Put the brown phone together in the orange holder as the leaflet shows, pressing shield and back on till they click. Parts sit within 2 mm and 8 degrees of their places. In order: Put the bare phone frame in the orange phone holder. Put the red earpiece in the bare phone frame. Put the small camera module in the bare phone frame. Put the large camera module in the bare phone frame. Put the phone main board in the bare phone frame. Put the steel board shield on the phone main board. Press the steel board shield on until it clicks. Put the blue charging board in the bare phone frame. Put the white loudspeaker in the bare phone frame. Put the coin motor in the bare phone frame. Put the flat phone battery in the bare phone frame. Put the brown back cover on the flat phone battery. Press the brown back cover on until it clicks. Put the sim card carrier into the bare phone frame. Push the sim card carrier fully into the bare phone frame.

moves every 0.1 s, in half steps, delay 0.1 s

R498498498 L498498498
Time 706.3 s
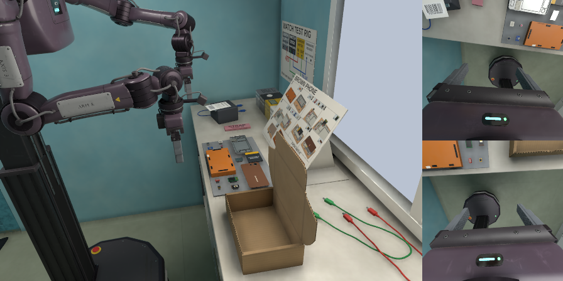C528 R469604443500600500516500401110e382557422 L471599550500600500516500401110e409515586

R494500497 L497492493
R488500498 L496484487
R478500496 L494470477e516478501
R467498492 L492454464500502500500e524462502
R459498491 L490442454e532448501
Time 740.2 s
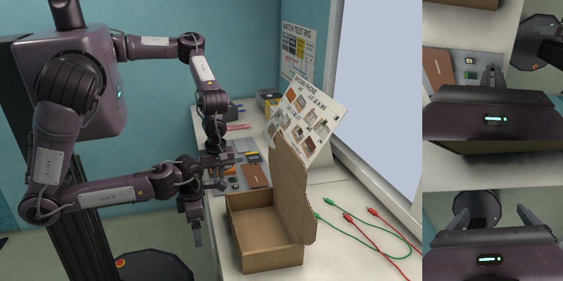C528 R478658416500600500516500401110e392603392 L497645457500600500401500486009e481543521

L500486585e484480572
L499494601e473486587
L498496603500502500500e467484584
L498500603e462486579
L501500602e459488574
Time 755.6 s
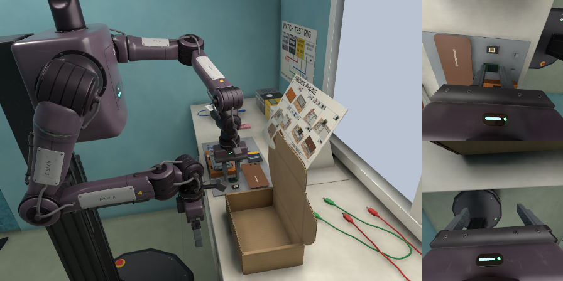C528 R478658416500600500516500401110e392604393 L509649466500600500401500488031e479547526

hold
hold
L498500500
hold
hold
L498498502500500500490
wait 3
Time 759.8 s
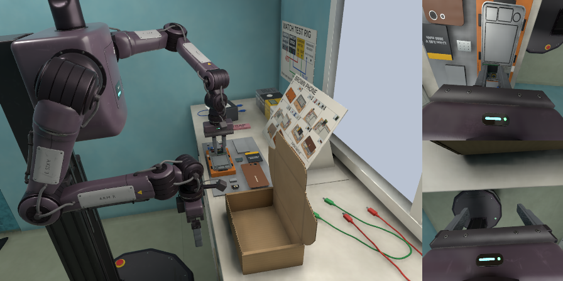C528 R478658416500600500516500401110e392603392 L500645507500600500401500487022e462539559

hold
L498500500500500500500
hold
L498498500
hold
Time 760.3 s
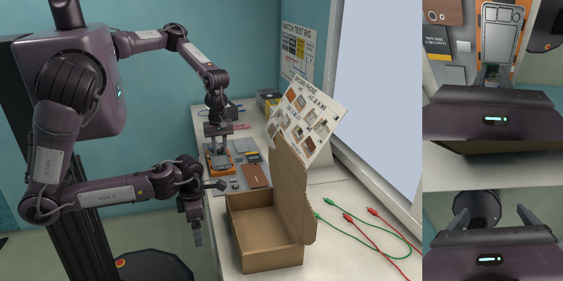C528 R478658416500600500516500401110e392603392 L500645507500600500401500487028e462540559

hold
hold
L498496500
L500494500500500500472
hold
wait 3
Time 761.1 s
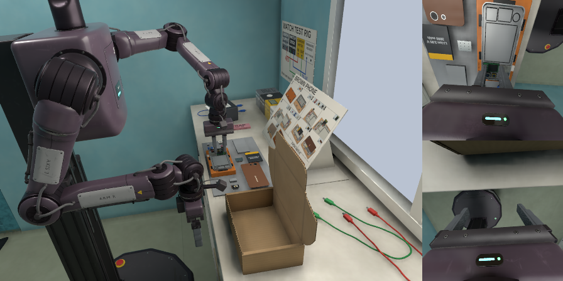C528 R478658416500600500516500401110e392603392 L500644507500600500401500487018e462539559

hold
hold
L498502498
L498504498
L498506500
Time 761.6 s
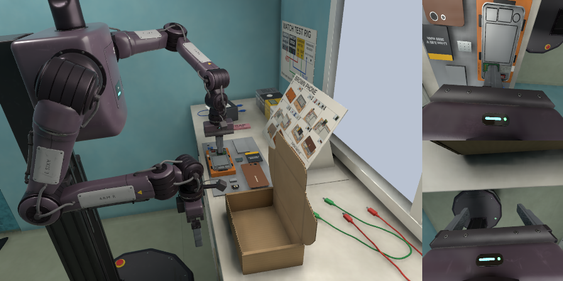C528 R478658416500600500516500401110e392603392 L500645507500600500401500487000e462539559

L498506500
hold
hold
L498496500
L500488498500500500510
L512476492500500500508
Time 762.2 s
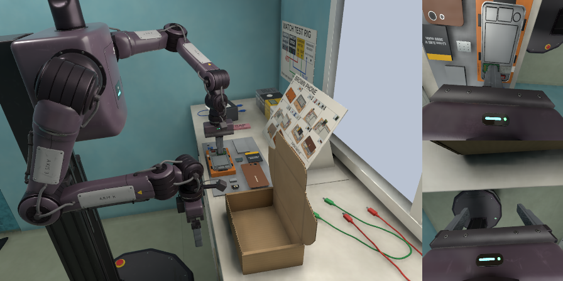C528 R478658416500600500516500401110e392603392 L500645507500600500401500487000e462540559

L527472486500500500524
L549480476
L566492469500500500535e539494448
L564506468
L553514473
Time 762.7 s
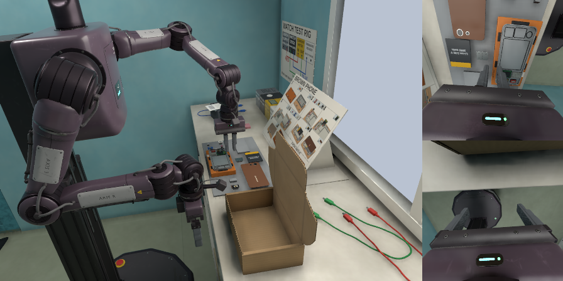C528 R478658416500600500516500401110e392603392 L513641502500600500401500488025e468538552

L527520484
L507522497500500498500
L498516502
L498506500
hold
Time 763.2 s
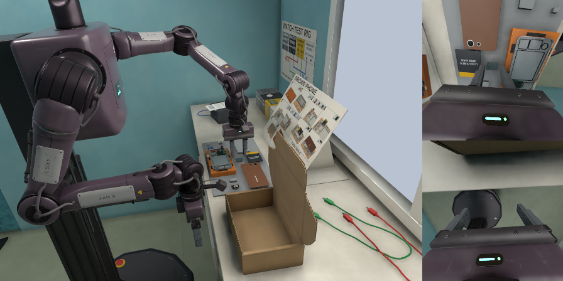C528 R478658416500600500516500401110e392603392 L518646499500600500401500488035e472541545

L500500500
hold
hold
L496504499
L496508499
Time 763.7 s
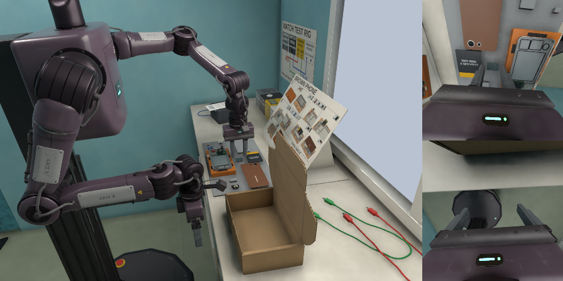C528 R478658416500600500516500401110e392603392 L518646499500600500401500488035e472541545

L498512500
L498514500
L498512500
L500506500
L498502500
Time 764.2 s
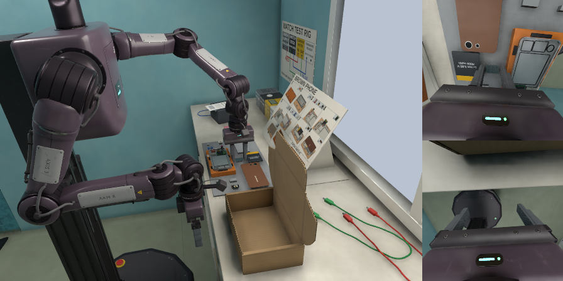C528 R478658416500600500516500401110e392603392 L518650499500600500401500488035e472543544

hold
hold
hold
L498498500500500500492
hold
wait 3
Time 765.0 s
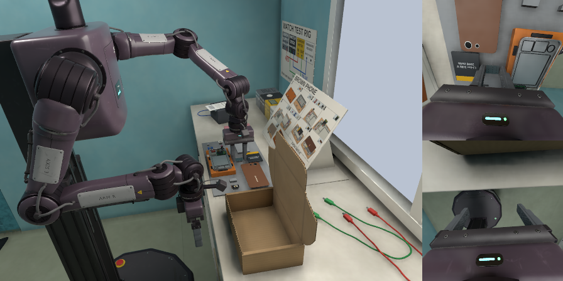C528 R478658416500600500516500401110e392603392 L518650499500600500401500488030e472543544

hold
hold
L498500500500500500497
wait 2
L498492500
L498482500
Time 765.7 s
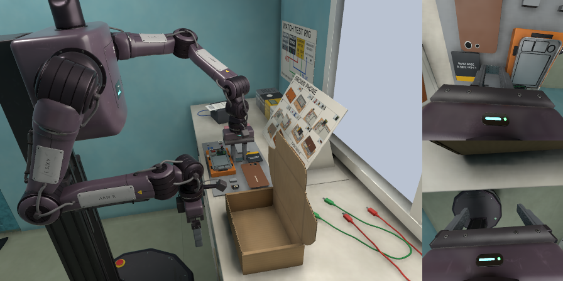C528 R478658416500600500516500401110e392603392 L518650499500600500401500488030e472544544

L495464503
L487450506
L458460517
L432480531
L427494534e463490552
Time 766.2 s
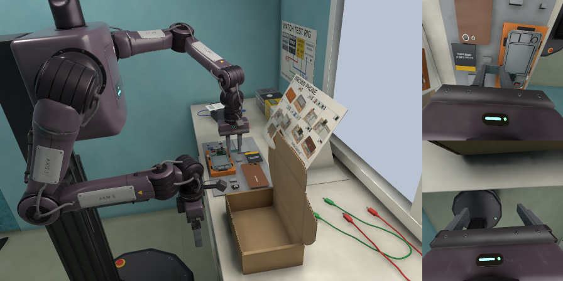C528 R478658416500600500516500401110e392603392 L512641502500600500401500488030e469539550

L436504530e469492539
L458514517
R500500498 L481522505
L494518499
L498508500
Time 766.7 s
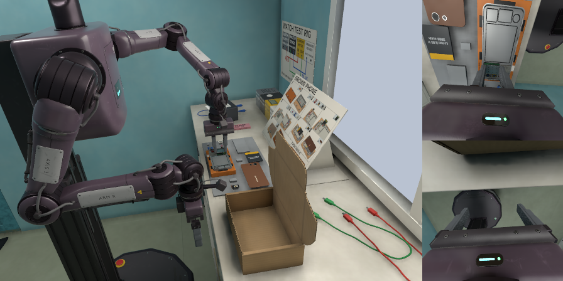C528 R478658416500600500516500401110e392603392 L500644507500600500401500487030e462538559

hold
hold
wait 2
L498498498500500500505
hold
hold
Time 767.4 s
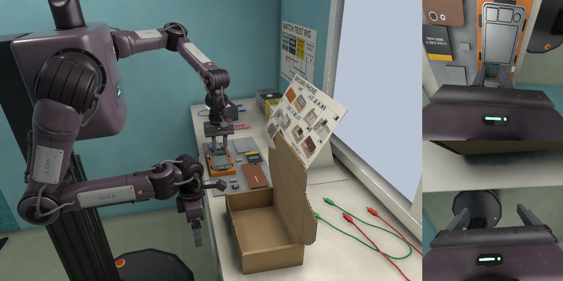C528 R478658416500600500516500401110e392603392 L500645507500600500401500488030e462539559

hold
hold
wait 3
L498496500
L498492502500500500465
hold
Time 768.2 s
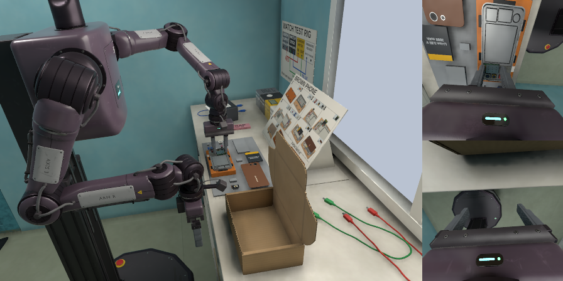C528 R478658416500600500516500401110e392603392 L500644507500600500401500488035e462539559

hold
hold
hold
hold
hold
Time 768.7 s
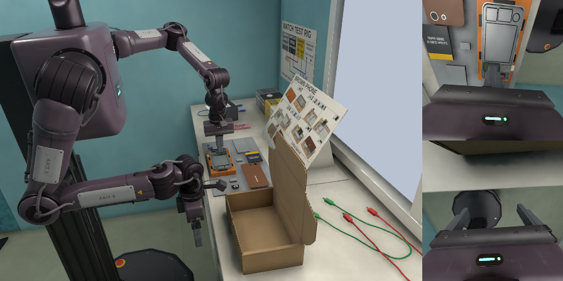C528 R478658416500600500516500401110e392603392 L500644507500600500401500488000e462539559

L498500498
L500504498
L500506500
L498506500
L498508500
L498512500
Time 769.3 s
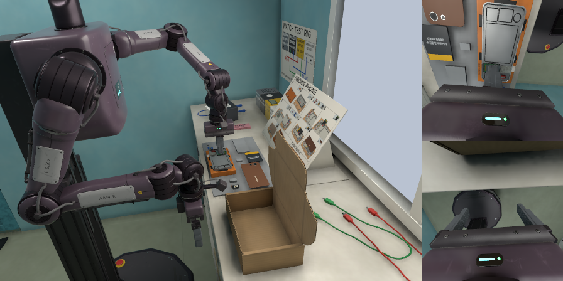C528 R478658416500600500516500401110e392603392 L500645507500600500401500488000e462539559

L498514500
L496518499500500500500
hold
L496516501
L496512501
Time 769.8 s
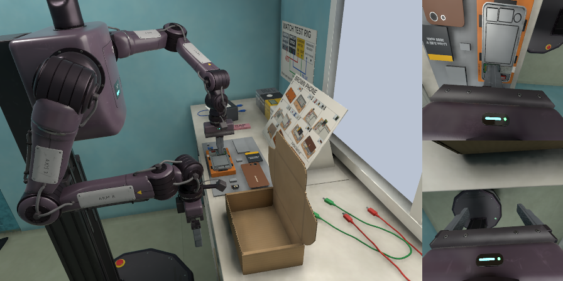C528 R478658416500600500516500401110e392603392 L500645507500600500401500488000e462540559

L496506501
L496504501
L496502501
hold
hold
L498494500
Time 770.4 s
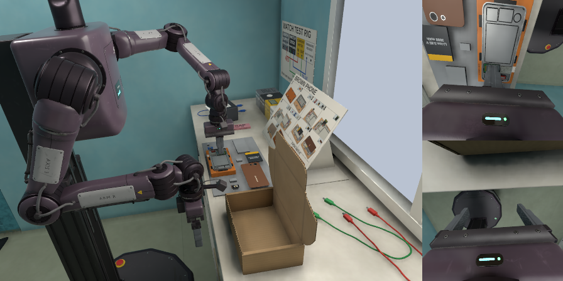C528 R478658416500600500516500401110e392603392 L500645507500600500401500488000e462540559

L495486503500500500510
L489478516500500500508
L478476533500500500520
L468482555
L460496570500500500529
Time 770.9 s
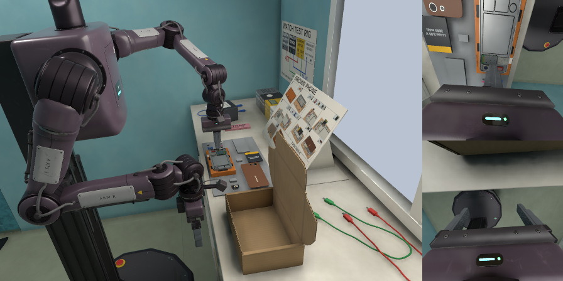C528 R478658416500600500516500401110e392603392 L497641512500600500401500488000e458537563

L462510567
L470520554e463498526
L481526529e484502509
L495526507
L498518498502498500500
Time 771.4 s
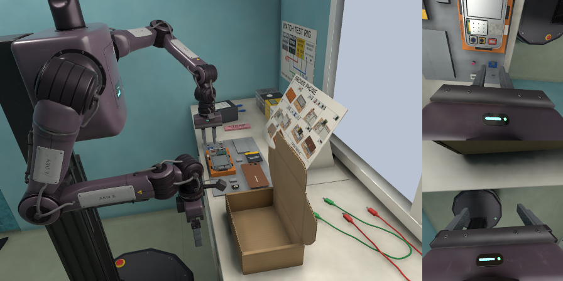C528 R478658417500600500516500401110e392603392 L490645526500600499401500488029e446537572

L498508498
hold
hold
hold
hold
L498502498
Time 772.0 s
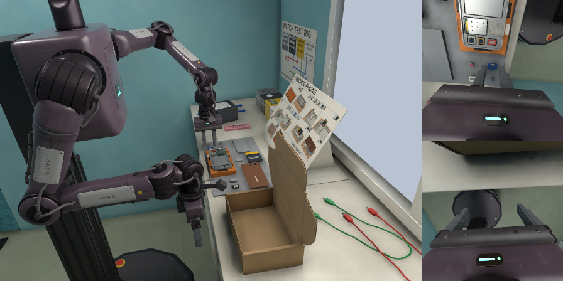C528 R478658416500600500516500401110e392603392 L490647526500600500401500487029e447538572

L498506498
L498508500
L498508500
L498506498
L498502498
